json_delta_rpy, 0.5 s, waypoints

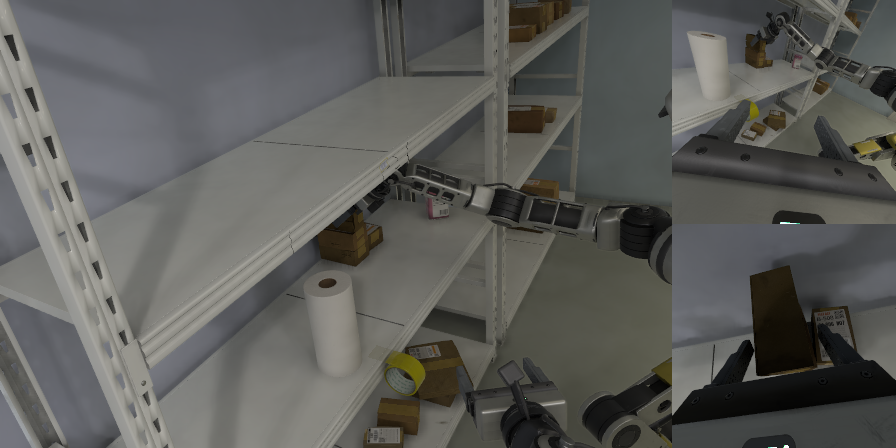R 553 -707 740, 49 -55 -68, -74 -67 0, 90. L 541 16 779, -23 -96 -18, -97 24 -1, 90. Camera 874 564 1360, -20 -88 -44, -95 28 -13

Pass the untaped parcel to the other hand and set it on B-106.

{"right": {"position": {"x": -15.4, "y": 17.4, "z": 5.1}}, "left": {"position": {"x": -0.1, "y": 0.1, "z": 0.1}}}
